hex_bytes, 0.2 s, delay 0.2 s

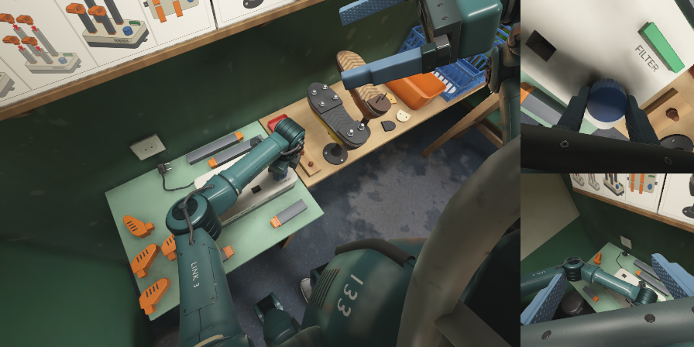R 114 203 271, -85 51 9, 13 4 99, 110. L 76 712 347, -1 100 1, 46 0 89, 45. Base. Camera 797, 1 90 43, 100 -2 0

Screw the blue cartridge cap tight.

8008008008008008000008007FF8068048039A3B5B800800800
